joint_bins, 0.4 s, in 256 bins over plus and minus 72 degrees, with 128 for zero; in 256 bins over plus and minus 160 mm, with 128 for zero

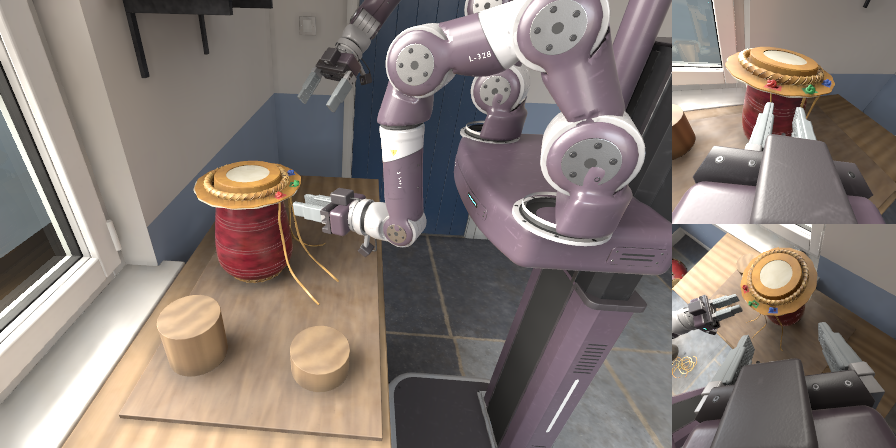R joints 29 19 2 118 -116 -51 56, 466 -235 393, 46 53 -71, 75 -66 -1, 94. L joints -23 29 67 92 -5 -91 0, 467 -3 234, 88 -46 -13, -47 -88 1, 30. Torso joints 806. Base. Camera 358 675 616, 5 -85 -53, -100 -8 2

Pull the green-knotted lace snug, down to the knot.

128 128 128 128 128 128 128 254 113 146 123 105 148 125 128 80 128 128 128 128
